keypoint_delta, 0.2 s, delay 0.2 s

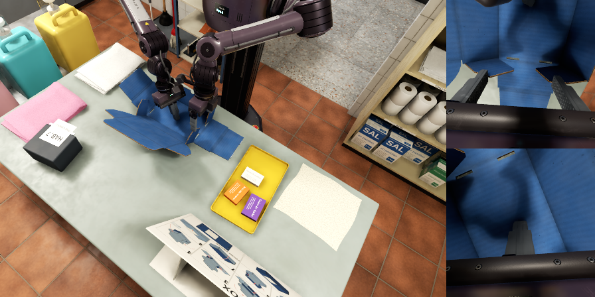R -103 872 676, 25 92 -29, -75 0 -66, 0. L -4 798 617, -3 100 -5, 51 6 86, 96. Base. Camera 1749, 8 85 53, 100 -9 0

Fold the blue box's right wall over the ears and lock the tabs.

R499516499502501507495501501 L507521510462497439525500546 B500500500
